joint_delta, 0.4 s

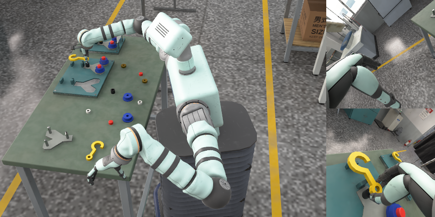R joints 54 86 -49 80 84 -97 129, 526 -601 878, 8 2 -100, 9 -100 -1, 22, tips 12 21 105, 18 56 106, 3 55 106. L joints -10 89 56 119 125 -107 61, 392 427 1088, 0 0 -100, -100 0 0, 81, tips 13 10 103, 18 -89 104, 3 -89 105. Torso joints 186. Base. Camera 289 1173 2022, -8 -75 -66, -99 12 -2

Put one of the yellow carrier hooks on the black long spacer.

R484489496495480525502485t502515496i499488496m500497499 B500500500
